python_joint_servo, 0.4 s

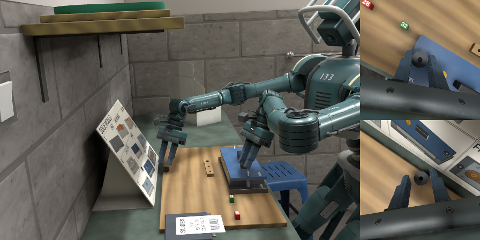R joints 75 22 -75 62 -104 66 -7, 644 -89 57, 30 30 -91, 71 -70 0, 34. L joints 85 33 -88 130 -118 102 111, 386 105 115, 41 12 -90, 29 -96 0, 27. Torso joints 344. Base. Camera 600 1147 547, -1 -97 -26, -100 3 -5
right.servo_j([1.304, 0.376, -1.316, 1.089, -1.809, 1.154, -0.121])
right.gripper.move(0.034)
left.servo_j([1.478, 0.570, -1.542, 2.277, -2.054, 1.780, 1.945])
left.gripper.move(0.027)
torso.move(0.344)
base.move(0.000, 0.000, 0.000)

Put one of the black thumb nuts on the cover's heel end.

right.servo_j([1.307, 0.377, -1.316, 1.090, -1.809, 1.156, -0.120])
left.servo_j([1.524, 0.569, -1.604, 2.309, -2.031, 1.753, 2.012])
left.gripper.move(0.019)
torso.move(0.342)
